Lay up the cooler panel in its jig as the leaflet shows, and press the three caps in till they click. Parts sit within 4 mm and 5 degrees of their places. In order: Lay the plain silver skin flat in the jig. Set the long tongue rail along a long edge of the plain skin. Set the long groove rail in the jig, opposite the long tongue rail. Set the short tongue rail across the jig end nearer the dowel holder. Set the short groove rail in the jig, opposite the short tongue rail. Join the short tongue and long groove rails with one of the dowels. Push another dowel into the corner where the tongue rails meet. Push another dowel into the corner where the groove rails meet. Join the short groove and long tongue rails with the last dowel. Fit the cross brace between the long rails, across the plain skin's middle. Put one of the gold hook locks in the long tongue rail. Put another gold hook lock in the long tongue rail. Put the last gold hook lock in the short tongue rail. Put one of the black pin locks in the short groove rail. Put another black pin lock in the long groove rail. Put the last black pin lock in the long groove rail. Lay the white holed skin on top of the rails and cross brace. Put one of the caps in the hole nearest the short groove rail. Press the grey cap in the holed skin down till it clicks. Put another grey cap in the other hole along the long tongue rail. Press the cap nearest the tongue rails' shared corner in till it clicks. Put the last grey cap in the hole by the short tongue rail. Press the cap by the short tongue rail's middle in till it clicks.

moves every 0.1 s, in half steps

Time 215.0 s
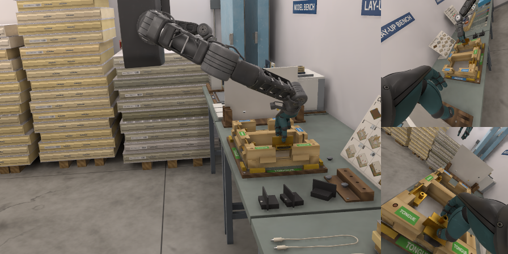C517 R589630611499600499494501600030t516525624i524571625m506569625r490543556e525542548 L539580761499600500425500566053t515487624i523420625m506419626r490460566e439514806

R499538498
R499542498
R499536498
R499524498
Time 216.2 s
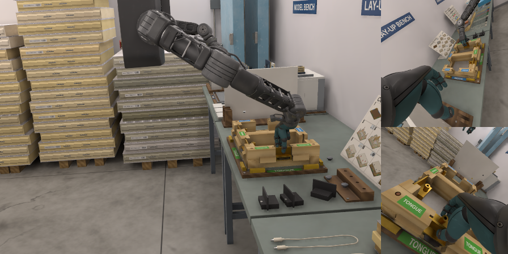C517 R589641611500600499493501600034t516523624i524573625m506571625r490543556e526548552 L539580761499600500425500566053t515487624i523420625m506419626r490460566e439514806

Rt499491500i500508500m500509500r500498504
Ri500505500r500499505
Rt500495500m500504500r500499505
Rr500499505
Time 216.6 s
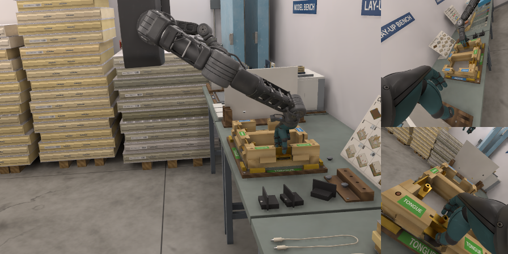C517 R589641611500600499493501600049t515515624i524579625m506579625r490542561e526548552 L539580761499600500425500566053t515487624i523420625m506419626r490460566e439514806

Rr500499505
Rr500499504
hold
hold
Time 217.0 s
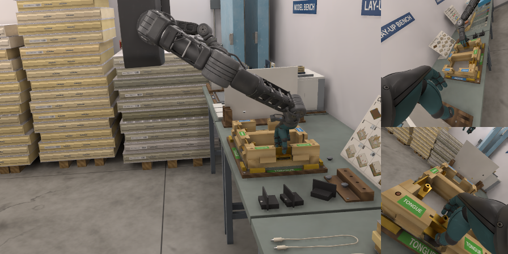C517 R589641611500600499493501600049t515515624i524579625m506579625r490540566e526548552 L539580761499600500425500566053t515487624i523420625m506419626r490460566e439514806

R500482500e501484493
R498464496t500506500i500494500m500495500
R495446483498490501500t500512500i500488500m500489500
R485440465497478503500t500512500i500488500m500489500
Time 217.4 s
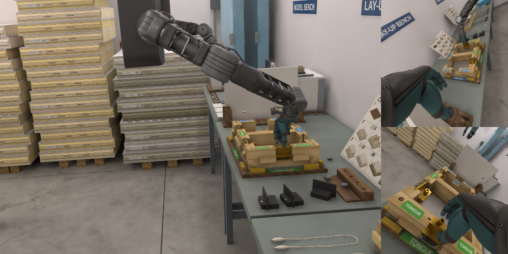C517 R588634609500600499490501599039t515520624i524574626m506574625r490540566e526544549 L539580761499600500425500566053t515487624i523420625m506419626r490460566e439514806

R475456439496464506500t500503500i499498500m500499500
R466480417494450507500t500508498i499496499m500497499r500500498
R459496411494444507500t500499500i500498500m500499500r500499500
R458500409494442507500t500507499i500493499m500495499r500500499e499486494
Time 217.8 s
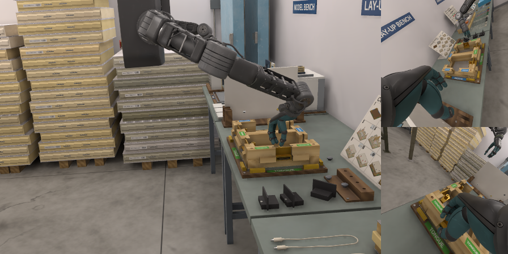C517 R580628591498600494453504588024t515528623i524566625m506568625r490540565e523540545 L539580761499600500425500566053t515487624i523420625m506419626r490460566e439514806

R459502407493442510500t501512497i499492498m500493498r500500497
R461500406492442508500t500501500i500499500m500499500r500500501
R459502407492442508500t500504499i500499500m500498500r500500499
R456502406492442508500t499492502i501505501m500503502r500500502
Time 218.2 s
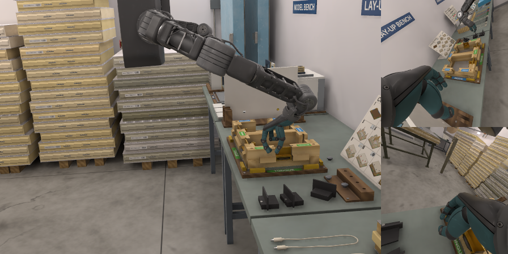C517 R571628571497599489420504560015t516534622i523562625m506565624r490540564e522537543 L539580761499600500425500566053t515487624i523420625m506419626r490460566e439514806

R457502407492440508500
R457502407492440508500r500500502
R459506407492442508500
R460514410492446508500
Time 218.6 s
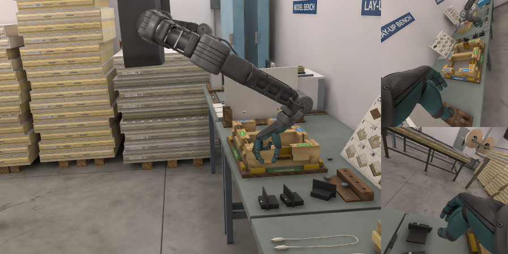C517 R562629550498599483402502520023t515528624i524566625m506567625r490540566e518535539 L539580761499600500425500566053t515487624i523420625m506419626r490460566e439514806

R467530429494456507500e492496492
R476548451495468504500
R488556473496480502500
R493560488
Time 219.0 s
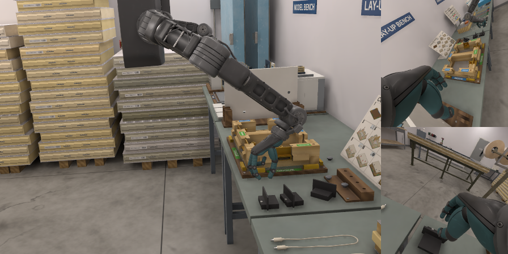C517 R558640541499598480400499499024t515528624i524566625m506567625r490540566e517537539 L539580761499600500425500566053t515487624i523420625m506419626r490460566e439514806

R498548496
R501534497
R500520500
R501512502500498500500
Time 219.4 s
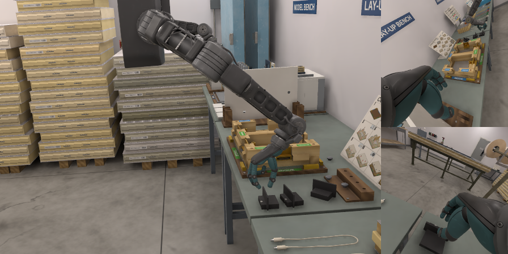C517 R558646541499598480400499499024t515528624i524566625m506567625r490540566e519541542 L539580761499600500425500566053t515487624i523420625m506419626r490460566e439514806

R500506500
R499504498
hold
hold
R501500502
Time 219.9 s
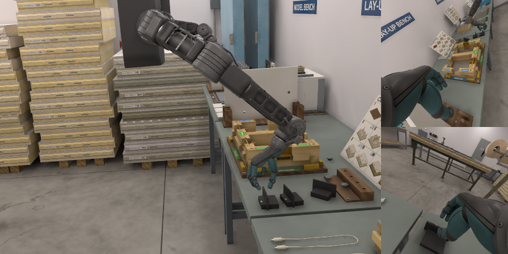C517 R557647540499598480400499498024t515528624i524566625m506567625r490540566e519542542 L539580761499600500425500566053t515487624i523420625m506419626r490460566e439514806

hold
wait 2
R500516500
R502530499499500498500
R500532500
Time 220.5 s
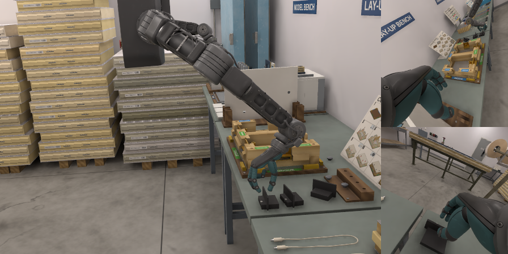C517 R558651540500598480400499498024t515528624i524566625m506567625r490540566e520544544 L539580761499600500425500566053t515487624i523420625m506419626r490460566e439514806

R499524498t500504500i500496500m500495500
R499516498
R500510500i500496500
Rt500502500i499499500m500499499r500500499
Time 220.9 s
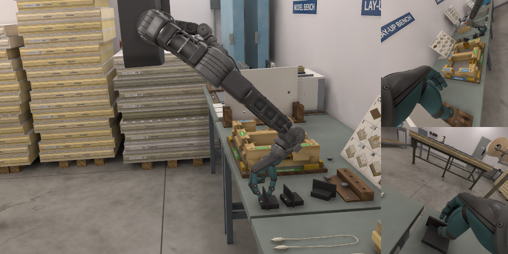C517 R557655540500598480400500499016t515531624i524562625m506562625r490540566e521546546 L539580761499600500425500566053t515487624i523420625m506419626r490460566e439514806

R501502502t501508498i499497499m500496498r500500498
Rt500501500i500499500m500499500r500500499
Rt500505498i500497499m500497499r500500499
Rt501510497i499494499m500494499r500500497
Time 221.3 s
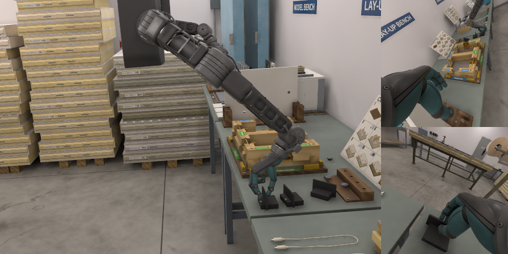C517 R558655540500598480400500498010t515535623i524560625m506560624r490540565e521547546 L539580761499600500425500566053t515487624i523420625m506419626r490460566e439514806

Rt501515495i499492498m500492497
Rr500500497
Rt501511496i499494498m499494497r500500497
Rt501511496i499493498m499493498
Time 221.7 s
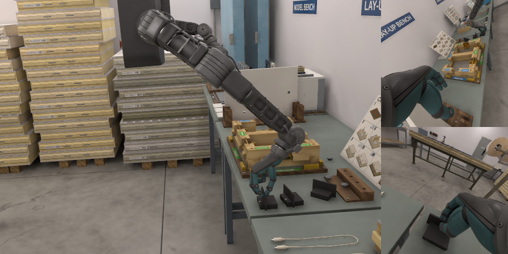C517 R558655540500598480400500498001t516540622i523556624m506556623r490540561e521547546 L539580761499600500425500566053t515487624i523420625m506419626r490460566e439514806

Rr500501497
Rt501512496r500501497
Rt501513496i499493498m500493497
Rt501514495r500501498
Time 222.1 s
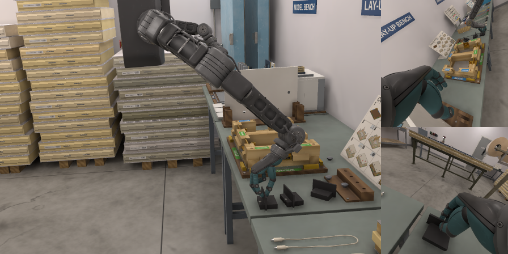C517 R558655540500598480400500498000t516540623i523556625m506555624r490541557e521546546 L539580761499600500425500566053t515487624i523420625m506419626r490460566e439514806

R500500500
R500490500i498492497m499492497r500501499
R500478500
R501464497
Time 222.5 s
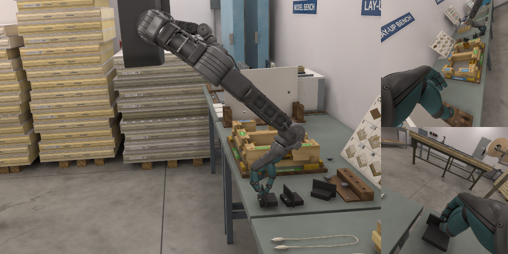C517 R558652541500598480400500498000t516540623i523556625m505555625r490542556e520545545 L539580761499600500425500566053t515487624i523420625m506419626r490460566e439514806

R501452497
R501440502501502502500
R501432506e487462475
R502428514500504500500e488462477
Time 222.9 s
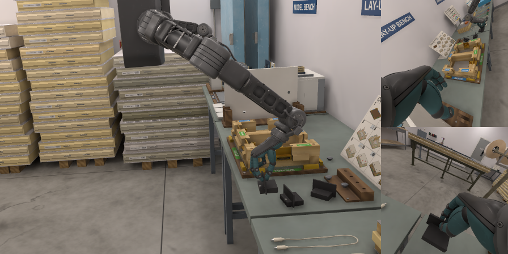C517 R558638541500598480400499499000t516540623i523556625m505555625r490542556e517538539 L539580761499600500425500566053t515487624i523420625m506419626r490460566e439514806

R505430526500508500500e490468483
R508436547501514502500
R511442565501518502500
R516458585500522500500
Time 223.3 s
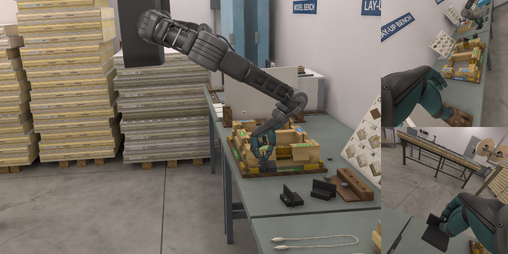C517 R560624552497598480401499510000t516540623i523556625m505555625r490542556e516533537 L539580761499600500425500566053t515487624i523420625m506419626r490460566e439514806

R518476599500526500500
R520488605500528500500i499491497m500492496r500501500
R521496607501528502500
R518500606501530502500e538516538
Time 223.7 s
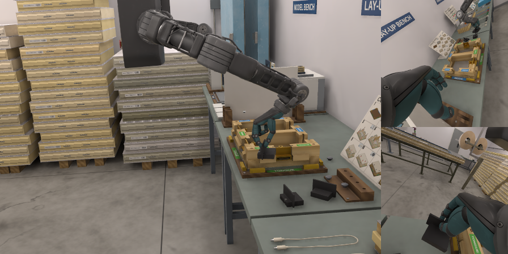C517 R564622575492598481405499531000t516540623i523555625m505555625r490543556e523536543 L539580761499600500425500566053t515487624i523420625m506419626r490460566e439514806

R518500606500530500500e536512537
R520498605500528500500e532514538
R518500606502528499500e530518539
R518500606502528499500e528516540
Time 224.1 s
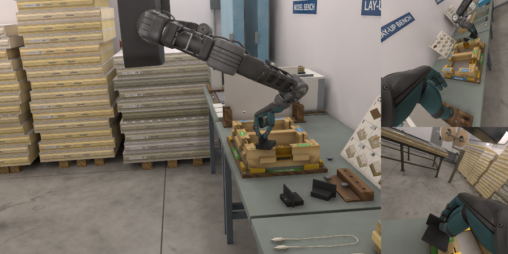C517 R567622599488598482414499551000t516540623i523555625m505555625r490543556e530539551 L539580761499600500425500566053t515487624i523420625m506419626r490460566e439514806

R518500606500528500500
R521498607500530500500
R518498606502530499500
R517498604502528499500
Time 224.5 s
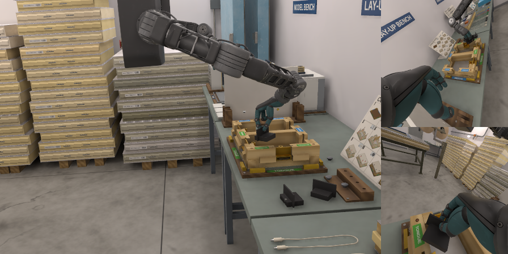C517 R571622619485598485425498566000t516540623i523555625m505555625r490543556e536543561 L539580761499600500425500566053t515487624i523420625m506419626r490460566e439514806

R517500604500528500500e524510549
R518500606500528500500e525508552
R520498605501528497500e521510552
R520498605501528497500e517512554
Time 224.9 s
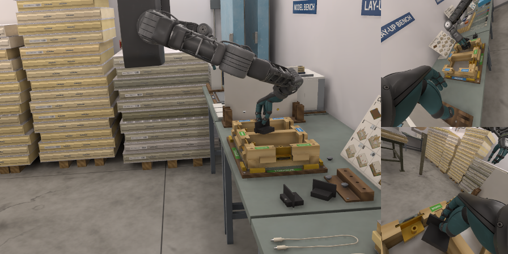C517 R575622645481598489443499582000t516540623i523555625m505555625r490543556e541546573 L539580761499600500425500566053t515487624i523420625m506419626r490460566e439514806

R518498606502528499500e517510558
R518498606500530500500e515510559
R518498606499530498500e514508562
R518500606501528497500e514506566
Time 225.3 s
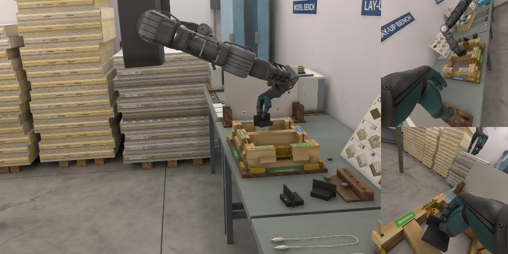C517 R579621668479597492462499593000t516540623i523555625m505555625r490543556e545548586 L539580761499600500425500566053t515487624i523420625m506419626r490460566e439514806

R520498605501528497500
R519498603500528500500
R517498604502528499500
R517500602501528497500
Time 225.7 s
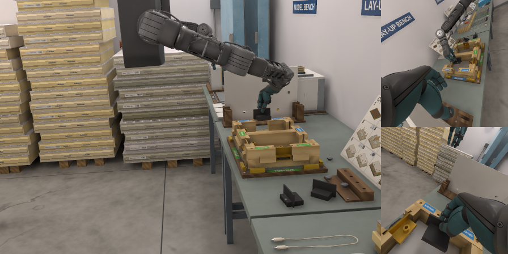C517 R583621691477597497483499598000t516540623i523555625m505555625r490543556e546549603 L539580761499600500425500566053t515487624i523420625m506419626r490460566e439514806

R514500592499526498500e497496573
R510508561499518498500e497496554
R507516530501508497500
R504516509
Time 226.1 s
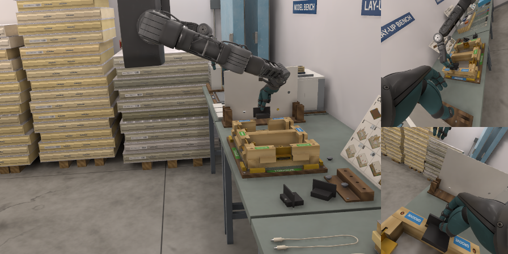C517 R585624703478597499494499600000t516540623i523555625m505555625r490543556e545549615 L539580761499600500425500566053t515487624i523420625m506419626r490460566e439514806

R502510504
R502506504500502500500
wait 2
R500500500
hold
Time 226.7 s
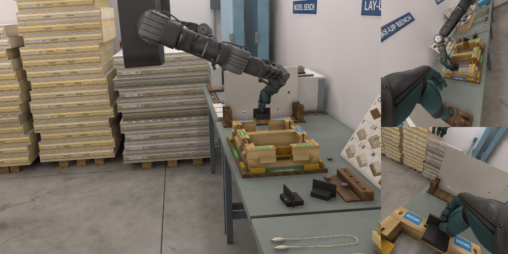C517 R585625704478597500495499600000t516540623i523555625m505555625r490543556e544550617 L539580761499600500425500566053t515487624i523420625m506419626r490460566e439514806

hold
R499506494509498500500
R497512488515496500500
R497514488512496501500
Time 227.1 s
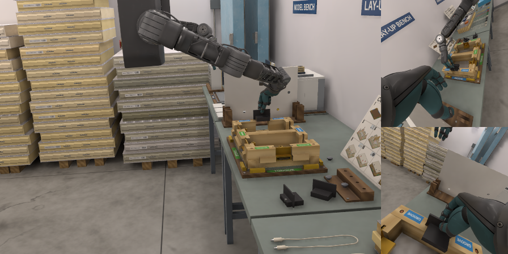C517 R584626702477597506493493599000t516540623i523555625m505555625r490543556e544552614 L539580761499600500425500566053t515487624i523420625m506419626r490460566e439514806

R498512496
R501510502
R500510500
R500508500
